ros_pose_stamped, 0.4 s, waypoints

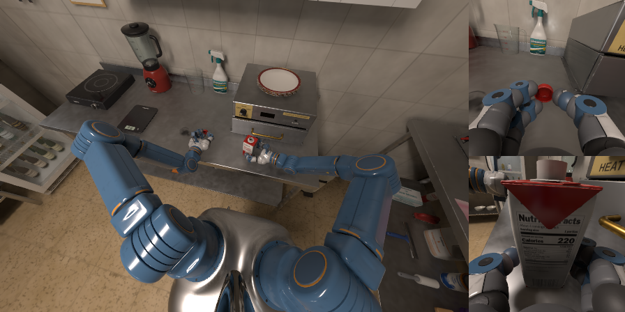R 513 43 43, 30 93 -20, 95 -31 0, 50, tips 0 -38 116, 16 34 117, -15 35 117. L 520 296 87, 99 0 -17, 3 -98 18, 15, tips 0 19 116, 15 -21 117, -15 -17 118. Camera 47 17 729, 51 13 -85, 25 -97 0
right_pose: {position: {x: 0.5132, y: 0.0428, z: 0.0430}, orientation: {x: -0.627, y: -0.457, z: -0.510, w: 0.372}}
right_gripper: {position: 0.0498}
right_thumb: {thumb_x: 0.0000, thumb_y: -0.0379, thumb_z: 0.1156}
right_index: {index_x: 0.0155, index_y: 0.0344, index_z: 0.1166}
right_middle: {middle_x: -0.0150, middle_y: 0.0347, middle_z: 0.1166}
left_pose: {position: {x: 0.5204, y: 0.2955, z: 0.0871}, orientation: {x: 0.761, y: 0.069, z: 0.643, w: 0.059}}
left_gripper: {position: 0.0148}
left_thumb: {thumb_x: 0.0000, thumb_y: 0.0186, thumb_z: 0.1159}
left_index: {index_x: 0.0153, index_y: -0.0208, index_z: 0.1174}
left_middle: {middle_x: -0.0152, middle_y: -0.0168, middle_z: 0.1178}

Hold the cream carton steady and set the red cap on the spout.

right_pose: {position: {x: 0.5133, y: 0.0429, z: 0.0426}, orientation: {x: -0.627, y: -0.457, z: -0.510, w: 0.372}}
right_gripper: {position: 0.0349}
right_thumb: {thumb_x: 0.0000, thumb_y: -0.0286, thumb_z: 0.1139}
right_index: {index_x: 0.0146, index_y: 0.0282, index_z: 0.1153}
right_middle: {middle_x: -0.0154, middle_y: 0.0276, middle_z: 0.1147}
left_pose: {position: {x: 0.5115, y: 0.3000, z: 0.0683}, orientation: {x: 0.710, y: 0.005, z: 0.705, w: 0.002}}
left_gripper: {position: 0.0002}
left_thumb: {thumb_x: 0.0000, thumb_y: 0.0151, thumb_z: 0.1138}
left_index: {index_x: 0.0124, index_y: -0.0166, index_z: 0.1162}
left_middle: {middle_x: -0.0131, middle_y: -0.0146, middle_z: 0.1169}
